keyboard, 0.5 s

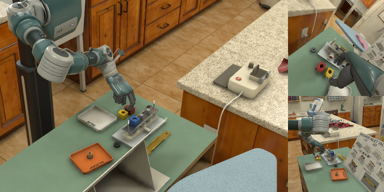R -26 1122 1459, 0 100 1, 80 1 -60, 51, tips 14 14 125, 24 80 125, 6 80 125, -10 40 66, -21 39 60. Base. Camera 2045, 3 59 80, 100 -5 0

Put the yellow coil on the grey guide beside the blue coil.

> f18 w1
